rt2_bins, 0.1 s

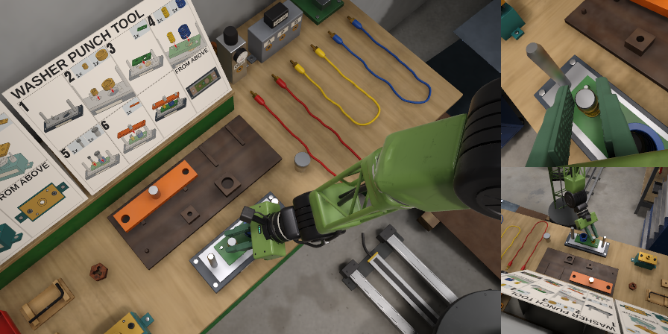R 954 118 93, 67 36 -65, 47 -88 0, 25. Camera 817 308 1118, 15 -34 -93, -92 -39 0

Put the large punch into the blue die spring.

0 128 128 130 128 128 128 173
